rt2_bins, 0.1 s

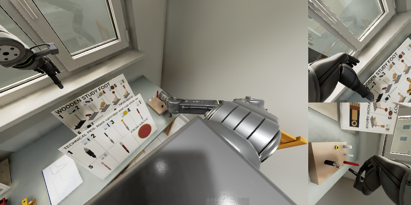R 423 -370 138, 33 -67 -66, 91 42 3, 0, tips 15 31 90, 16 46 91, 5 38 54, -8 31 74, -17 31 52. L 563 75 442, 0 0 -100, -100 0 0, 81, tips 13 10 103, 18 -89 104, 3 -90 105, -11 -90 102, -24 -88 86. Base. Head -36 55. Camera 111 -44 710, 46 -34 -82, -59 -81 0

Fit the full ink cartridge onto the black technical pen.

0 128 129 130 115 121 128 254 128 128 128 128 128 128 128 128 128 128 128 128 128 128 128 128 128 128 128 128 128 0 128 128 128 128 128 128 128 128 128 128 128 128 128 128 128 128 128 128 128 128
